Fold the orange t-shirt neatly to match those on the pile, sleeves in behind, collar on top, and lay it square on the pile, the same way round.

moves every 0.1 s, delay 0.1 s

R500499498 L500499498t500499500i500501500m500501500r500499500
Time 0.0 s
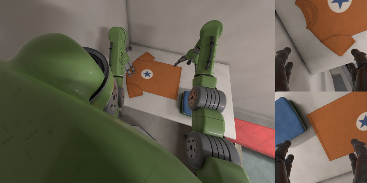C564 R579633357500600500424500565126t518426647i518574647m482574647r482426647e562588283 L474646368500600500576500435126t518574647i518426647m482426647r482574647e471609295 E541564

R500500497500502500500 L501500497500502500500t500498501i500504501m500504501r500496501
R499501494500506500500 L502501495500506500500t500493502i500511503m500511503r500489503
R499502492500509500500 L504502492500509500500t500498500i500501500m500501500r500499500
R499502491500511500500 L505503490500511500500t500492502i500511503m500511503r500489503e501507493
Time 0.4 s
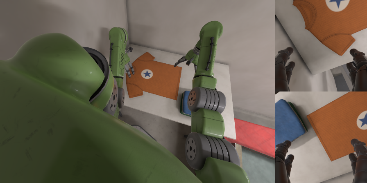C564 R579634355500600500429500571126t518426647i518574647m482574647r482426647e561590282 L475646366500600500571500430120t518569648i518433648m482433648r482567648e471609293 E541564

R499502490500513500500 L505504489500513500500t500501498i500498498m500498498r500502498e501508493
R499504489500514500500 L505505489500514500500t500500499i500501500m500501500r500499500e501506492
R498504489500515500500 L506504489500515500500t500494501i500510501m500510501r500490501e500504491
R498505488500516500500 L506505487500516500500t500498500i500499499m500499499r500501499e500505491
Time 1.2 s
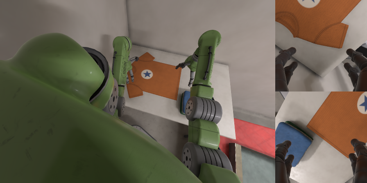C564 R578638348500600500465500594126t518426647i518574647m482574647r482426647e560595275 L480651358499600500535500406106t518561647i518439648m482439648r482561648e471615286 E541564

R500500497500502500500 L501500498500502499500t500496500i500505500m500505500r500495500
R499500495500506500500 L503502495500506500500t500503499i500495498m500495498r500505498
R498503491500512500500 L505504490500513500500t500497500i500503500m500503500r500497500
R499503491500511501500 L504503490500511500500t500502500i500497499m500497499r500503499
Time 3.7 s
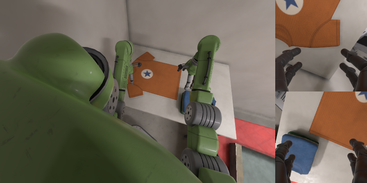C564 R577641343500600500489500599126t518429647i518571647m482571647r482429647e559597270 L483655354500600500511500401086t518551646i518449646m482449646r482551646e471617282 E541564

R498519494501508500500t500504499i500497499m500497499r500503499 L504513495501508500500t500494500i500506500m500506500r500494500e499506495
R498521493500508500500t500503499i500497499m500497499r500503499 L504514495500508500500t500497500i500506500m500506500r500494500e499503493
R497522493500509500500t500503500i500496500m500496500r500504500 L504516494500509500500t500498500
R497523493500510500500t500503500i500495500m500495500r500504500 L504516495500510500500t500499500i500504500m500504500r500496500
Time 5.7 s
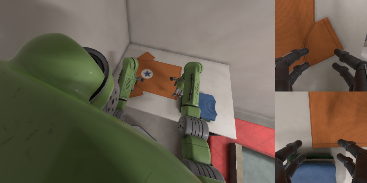C564 R573671337500600501529500596082t518449647i518547647m482547647r482453647e556613261 L488676349500600500470500404054t518536647i518465646m482465646r482535646e469626275 E541564

R500498497r500496500 L500499498
hold
hold
hold
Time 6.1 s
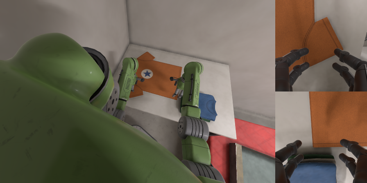C564 R573670336500600501529500596084t518450647i518550647m482550647r482450647e556613261 L488676348500600500470500404055t518536647i518465646m482465646r482535646e469626275 E541564

R501499498 L500499498 B500500501
R503499494500501500500 L503499497500501500500 B502500504
R504499489500502500500 L505499495500502500500 B505501509
R505500487500503500500e501507491 L507499494500502500500 B507501512
R505501489e501507492 L506500495500502500500 B506501512
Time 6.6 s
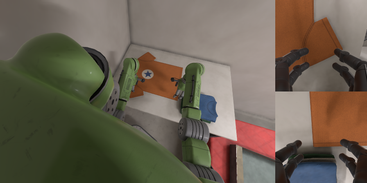C564 R575670334500600501531499595084t518450647i518550647m482550647r482450647e556614259 L490675348500600500469500405055t518536647i518465646m482465646r482535646e470626275 E541564

R503500493500501500500 L504500497 B504500508
hold
hold
hold
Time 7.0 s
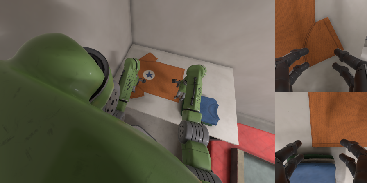C564 R575670331500600501533499595084t518450647i518550647m482550647r482450647e556615256 L491675346500600500468500405055t518536647i518465646m482465646r482535646e469626273 E541564

hold
hold
hold
hold
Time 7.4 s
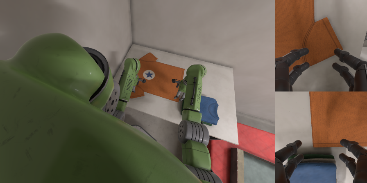C564 R576670331500600501533500595084t518450647i518550647m482550647r482450647e556615257 L491675347500600500468500405055t518536647i518465646m482465646r482535646e469626274 E541564

hold
hold
hold
hold
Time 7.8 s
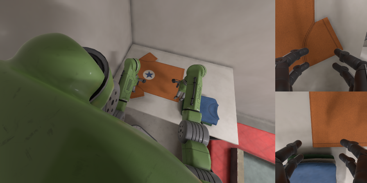C564 R576670331500600500533500595084t518450647i518550647m482550647r482450647e556615257 L491675346500600500468500405055t518536647i518465646m482465646r482535646e469626274 E541564

hold
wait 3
R500499497 L501499498 B501500501
R502499494500501500500 L503499497500501500500 B502500505
R504499491500502500500 L504499496500502500500 B504501508
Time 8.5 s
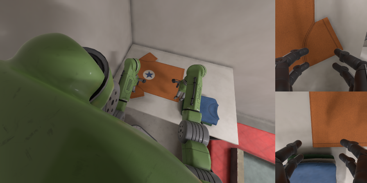C564 R576670331500600501533499595084t518450647i518550647m482550647r482450647e556616256 L491675346500600500467500405055t518536647i518465646m482465646r482535646e469626274 E541564

R504499491 L504500496 B504501509
R502500494500501500500 L503500497500501500500 B503501506
hold
hold
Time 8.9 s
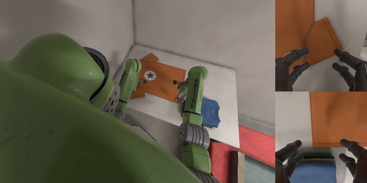C564 R577670328500600500535500594084t518450647i518550647m482550647r482450647e556616254 L492675345500600500465500406055t518536647i518465646m482465646r482535646e469626273 E541564

hold
hold
hold
hold
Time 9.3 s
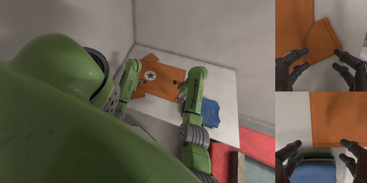C564 R577670328500600500535500594084t518450647i518550647m482550647r482450647e556616254 L493675345500600500465500406055t518536647i518465646m482465646r482535646e469626273 E541564

hold
L500500499
Re500499500 L499502498e500506501
L499504497
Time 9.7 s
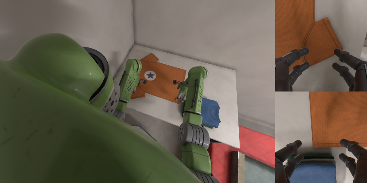C564 R577670328500600500535500594084t518450647i518550647m482550647r482450647e556616254 L493675345500600500465500406055t518536647i518465646m482465646r482535646e469627273 E541564

L500505497500500501500
L500505497
L500505497500501500500
L501504497
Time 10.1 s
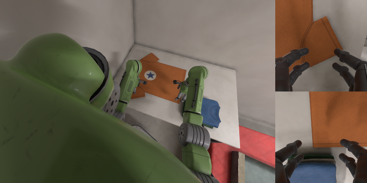C564 R577669328500600500535500594084t518450647i518550647m482550647r482450647e556615254 L492677344499600500465499406055t518536647i518465646m482465646r482535646e469627273 E541564

L502503497
L502501498
hold
L501499499
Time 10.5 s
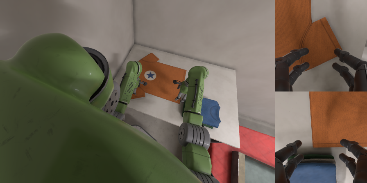C564 R577669328500600500535500594084t518450647i518550647m482550647r482450647e556615254 L493678344499600500464499407055t518536647i518465646m482465646r482535646e468628272 E541564

hold
hold
hold
R500499498 L501499499
R501499497 L502499499 B500500502
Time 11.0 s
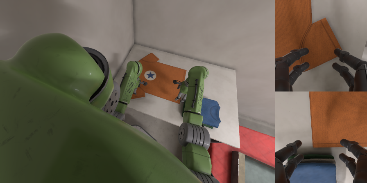C564 R577669328500600500535500594084t518450647i518550647m482550647r482450647e556615254 L493678344499600500465499406055t518536647i518465646m482465646r482535646e468628272 E541564

R503499496500501500500 L504499499 B500500504
R505500495500502500500 L505500499500501499500 B500500507
R507500494500502500500 L507500499500502499500 B500500509
R508499492500502500500 L509500499500503500500 B500500512
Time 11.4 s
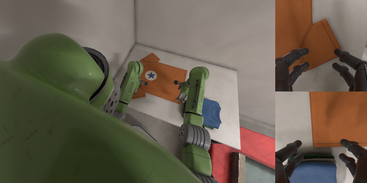C564 R579669327500600500537500593084t518450647i518550647m482550647r482450647e557616253 L496678344500600500463500407055t518536647i518465646m482465646r482535646e469628273 E541564

R509499490500503500500 L511499498500503500500 B500500514
R510500489500503500500 L512499498500503500500 B500500516
R512499488500503500500 L514499498500503500500 B500500518
R513499487500504500500 L516499498501504500500 B500500519
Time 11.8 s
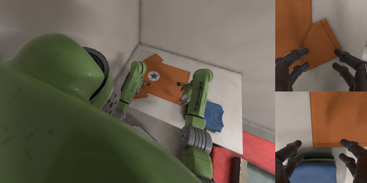C564 R582669323500600501540500592084t518450647i518550647m482550647r482450647e558616250 L500678344500600500460499408055t518536647i518465646m482465646r482535646e469628274 E541564

R513500486500504500500 L517500497501504499500 B500500520
R514500485500504500500 L517499497500505499500 B500500522
R514500484500505500500 L518499497500505500500 B500500523
R514499483500505499500 L518499497500505500500 B500500524
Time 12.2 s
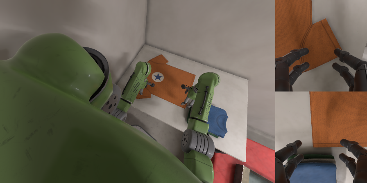C564 R588669318500600501545500589084t518450647i518550647m482550647r482450647e559617246 L507678343500600500454500411055t518536647i518465646m482465646r482535646e470629276 E541564

R514499483500505499500 L519499496500505500500 B500500524
R514500482499505500500 L519499496500504499500 B500500525
R514499482500505500500 L519500496500504499500 B500500524
R513499482500505500500 L518500495500505499500 B500500524
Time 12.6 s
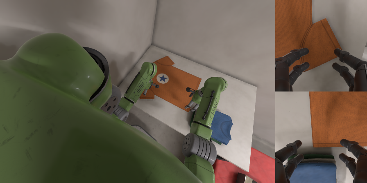C564 R595669310500600501553499585084t518450647i518550647m482550647r482450647e560618241 L516678342500600500448500415055t518536647i518465646m482465646r482535646e472629280 E541564

R512500482500505500500 L518499495500505500500 B500500524
R512499483500504500500 L518499495500505500500 B500500524
R511500483499504500500 L517499495500504500500 B500500522
R510499484499504500500 L515499495500504499500 B500500521
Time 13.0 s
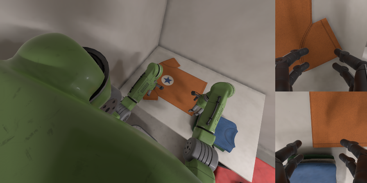C564 R600669303500600501558499582084t518450647i518550647m482550647r482450647e560619237 L524678340499600500442500419055t518536647i518465646m482465646r482535646e475629282 E541564

R509500485500504500500 L514499494500504499500 B500500519
R508500486500504500500 L513499495500504500500 B500500518
R507499487500503500500 L512499495500503500500 B500500516
R507499489500503499500 L510500496500503499500 B500500514
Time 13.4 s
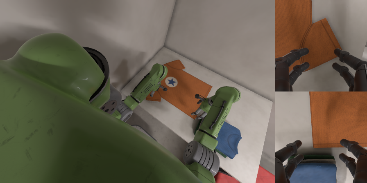C564 R604669297500600501562500578084t518450647i518550647m482550647r482450647e560619234 L530678338499600500437500422055t518536647i518465646m482465646r482535646e477629283 E541564

R505500490e500504496 L508500496 B500500512
R504500492500502500500e501504498 L506499497500502500500e503497502 B500500510
R503499494 L505499498 B500500508
R502499496500501500500 L503499498500501500500 B500500505
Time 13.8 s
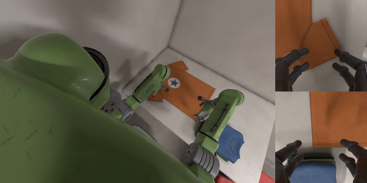C564 R606669294500600501564499576084t518450647i518550647m482550647r482450647e560620233 L533678337500600500435500424055t518536647i518465646m482465646r482535646e478629284 E541564

R500500497 L501500498
R499499497 L500499498
R498499496 L499499497 B502500500
R497499495 L497499496 B505500500
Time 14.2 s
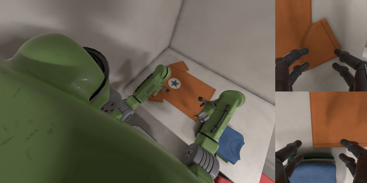C564 R606669293500600501565499576084t518450647i518550647m482550647r482450647e560620232 L533678336500600500435500424055t518536647i518465646m482465646r482535646e478629284 E541564

R496500495 L495500495 B507500500
R495500494 L495500494 B508500500
R493500492 L493500493 B510500500
R491499490 L491499490 B512500500
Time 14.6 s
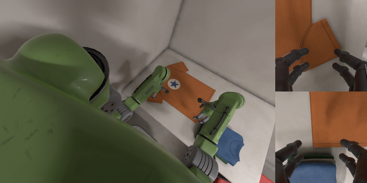C564 R604669291500600501565499576084t518450647i518550647m482550647r482450647e558621230 L531678334500600500435500424055t518536647i518465646m482465646r482535646e476629282 E541564

R490500489 L491499489 B513500500
R490500489 L490500488 B514500500
R490500488 L490500488 B515500499
R490499488 L490500488 B516500499
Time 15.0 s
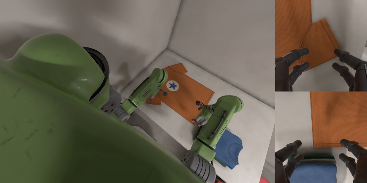C564 R601669287501600501565499576084t518450647i518550647m482550647r482450647e555621226 L528678330500600500435500424055t518536647i518465646m482465646r482535646e472629278 E541564

R489500487 L489500487 B517500500
R489500487 L488500487 B517500500
R489499487 L489500487 B516500500
R489499487 L489500487 B516500500
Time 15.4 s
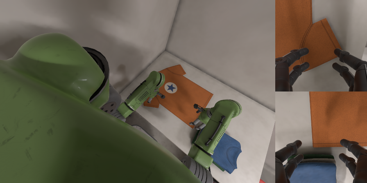C564 R596669281500600501565499576084t518450647i518550647m482550647r482450647e550621219 L523678324500600500435500424055t518536647i518465646m482465646r482535646e467629273 E541564

R489500488 L489499487 B516500500
R490500489 L490499488 B515500500
R491500489 L491500489 B514500500
R491499490 L491500490 B512500500
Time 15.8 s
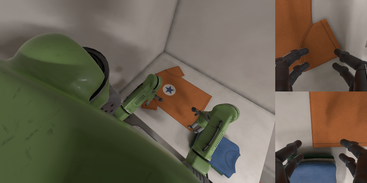C564 R592669276500600501565499576084t518450647i518550647m482550647r482450647e547621215 L519678320500600500435500424055t518536647i518465646m482465646r482535646e462629269 E541564

R492499491 L492500491 B511500500
R493500492 L493500493 B509500500
R495500494 L495499494 B508500500
R496500495 L496500495 B505500500
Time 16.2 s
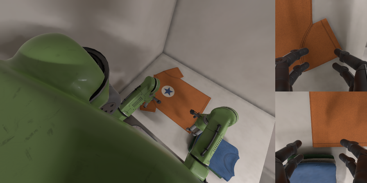C564 R589670273500600501565499576084t518450647i518550647m482550647r482450647e545621212 L516678317500600500435500424055t518536647i518465646m482465646r482535646e459629267 E541564

R497499497 B503500500
L498500498
hold
L499499499
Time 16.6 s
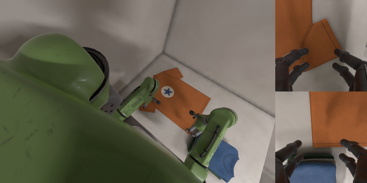C564 R588669273500600501565499576084t518450647i518550647m482550647r482450647e544621211 L515678316500600500435500424055t518536647i518465646m482465646r482535646e458629266 E541564

hold
hold
hold
E492499
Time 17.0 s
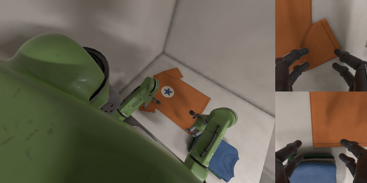C564 R588669273500600501565499576084t518450647i518550647m482550647r482450647e544621211 L516678316500600500435500424055t518536647i518465646m482465646r482535646e459629266 E541564

E469496
E435492
E402487
E380485
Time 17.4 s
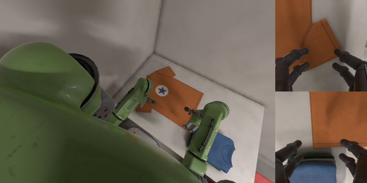C562 R579670290500600501548499588084t518450647i518550647m482550647r482450647e548622220 L498679317500600500452500412055t518536647i518465646m482465646r482535646e453629257 E529562

E375484
E388486
E418489
hold
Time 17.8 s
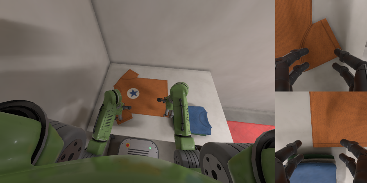C558 R543671320500600501501499600084t518450647i518550647m482550647r482450647e549623244 L460680307500600500498500400055t518536647i518465646m482465646r482535646e448630232 E501559

hold
hold
hold
hold
hold
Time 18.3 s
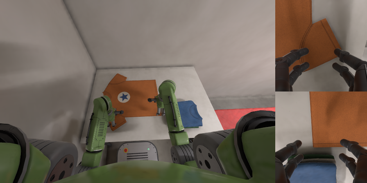C558 R537671322500600501494499600084t518450647i518550647m482550647r482450647e548623247 L454680303500600500505500400055t518536647i518465646m482465646r482535646e448630228 E497558

hold
R501507500t500502500i500499500m500499500r500501500 L501503496t500498500i500502500m500502500r500498500
R502514500t500507500i500492500m500492500r500508500 L503505492t500494499i500508499m500508499r500492499
R503517500t500503500i500498500m500498500r500502500 L504507490t500499500i500502500m500502500r500498500
R502517500t500503500i500495500m500495500r500504500 L504507491t500492499i500511499m500510499r500489499
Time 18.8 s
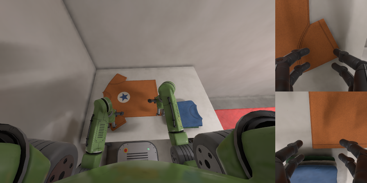C558 R538676323500600500494500600075t518455647i518546647m482546647r482454647e548625247 L455682301500600500505500400046t518532646i518470646m482470646r482530646e447631225 E497558

R502518500t500501500i500496500m500496500r500504500 L503507491t500499501i500500501m500500501r500500501
R502518500t500504500i500495500m500495500 L503507490t500495499i500506499m500506499r500494499
R503517500t500502500i500495500m500495500r500505500 L504507490t500502501i500496501m500497501r500504501
R503516500t500505500i500495500m500495500r500505500 L503507491
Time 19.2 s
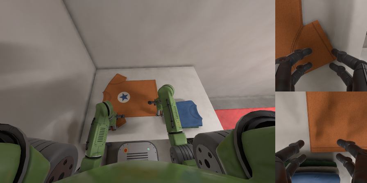C558 R539683323500600500494500600068t518457647i518542647m482542647r482458647e548627247 L457685297500600500505500400039t518528646i518473646m482473646r482527646e446631222 E497558

R502512500t500505500i500495500m500495500r500505500 L502507494i500496501
R500508500i500495500m500495500r500505500 L501506497
R500506500t500505500i500495500m500495500r500505500 L500506499
R500506499t500505500i500495500m500495500r500505500 L500505499
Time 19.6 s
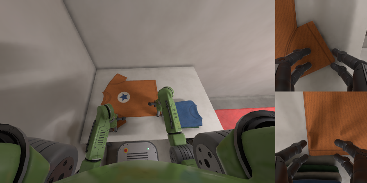C558 R539688323500600501494499600058t518462647i518536647m482536647r482463647e548629247 L457688296500600500505500400045t518531647i518470647m482470647r482530647e446632220 E497558

R500505499t500505500i500495500m500495500r500505500 L500506499
R500504499t500505500i500496500m500496500r500505500 L500505499
R500503500t500506499i500491498m500491498r500509498 L500503499
Rt500502500i500499500m500499500r500502500
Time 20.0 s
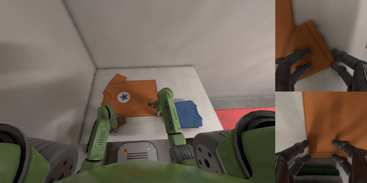C558 R539690323500600501494499600045t518469646i518530646m482530646r482470647e548629246 L457690296500600500506500400045t518531647i518470647m482470647r482530647e446632220 E497558

hold
Ri500503501m500503501
Rr500499500
hold
R499500499 L500500500
L499500500
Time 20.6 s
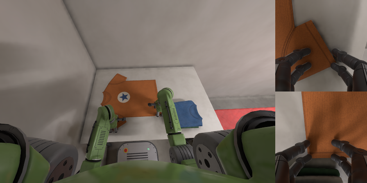C558 R539690323500600501494499600045t518469647i518530647m482530647r482470647e548629246 L457690296500600500505500400045t518531647i518470647m482470647r482530647e446632220 E497558

R499500500
hold
hold
hold
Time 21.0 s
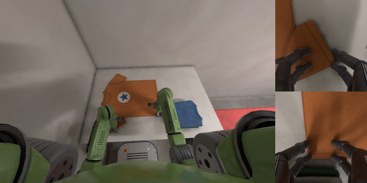C558 R539690323500600501494499600045t518469647i518530647m482530647r482470647e548630246 L457690296500600500505500400045t518531647i518470647m482470647r482530647e446632220 E497558

R501501499 L501501500
R501502499 L502502501
R501502499 L502503501
R500502499 L501503500
R501503499 L501503500
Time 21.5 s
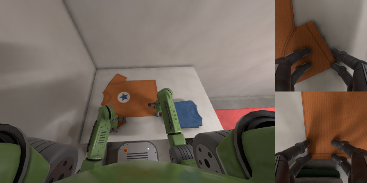C558 R539691323500600501494499600045t518469647i518530647m482530647r482470647e548630246 L458691296500600500505500400045t518531647i518470647m482470647r482531647e445633220 E497558

L502503500
R501502499 Lm500499500
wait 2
R500502500t500502499i500496499m500497499r500503499 L500503500t500497500i500503500m500502500r500497500
R500502501t500508498i500488497m500488497r500511497 L500503501t500493498i500509498m500508498r500491498
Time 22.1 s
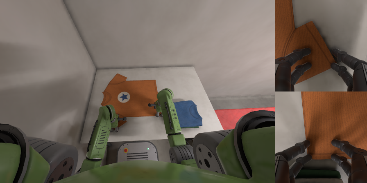C558 R539691323500600501494499600045t518469647i518530647m482530647r482470646e548630246 L458691297500600500505500400045t518531647i518470647m482470646r482531646e445633221 E497558

Rt500516496i500477494m500477494r500522494 L500502501t500498499i500501500m500501500r500499500
R501501501t500522493i500469488m500469488r500531488 L500502501t500492498i500511498m500511498r500489498
R500500502t500520493i500474489m500474489r500526489 L500501501t500485496i500520494m500521494r500480494
Rt500510498i500489497m500489497r500512497 L500501501t500478492i500530488m500530488r500470488
